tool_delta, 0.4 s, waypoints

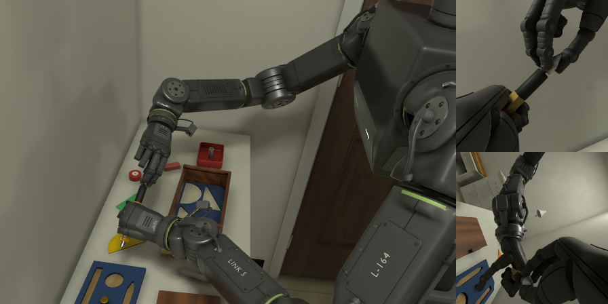R -108 525 619, -36 80 -49, 27 -41 -87, 9, tips 12 29 103, 20 50 105, 5 51 104, -8 34 52, -18 33 46. L -141 603 583, -47 69 55, 83 56 0, 17, tips -11 -5 100, 17 -35 53, 4 -35 54, -8 -32 46, -18 -31 47. Base. Camera 1516, 7 57 82, 99 -12 0

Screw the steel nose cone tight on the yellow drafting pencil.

R499499501500561605491t502511496i499494498m500496498r500500497l500501497 L501500500500499500501t499500499i500499499m500499499r500499501l500497497 B500500500
